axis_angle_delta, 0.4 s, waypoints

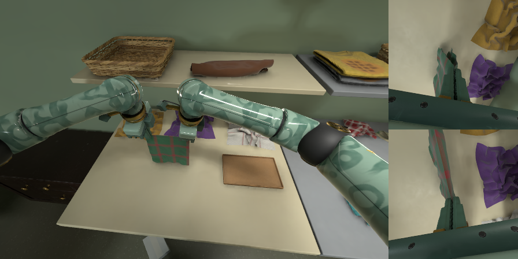R 488 74 1000, 22 18 -96, 97 1 22, 3. L 486 211 1001, 23 0 -97, 97 0 23, 2. Base. Head 6 46. Camera 136 8 1406, 69 7 -72, 10 -100 0

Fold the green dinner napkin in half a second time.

right position: 3.3 0.0 -0.5; rotation: 0.03 -1.00 -0.01 7.2
left position: 3.2 0.1 -0.5; rotation: -0.02 -1.00 0.00 7.2; gripper: 0.3
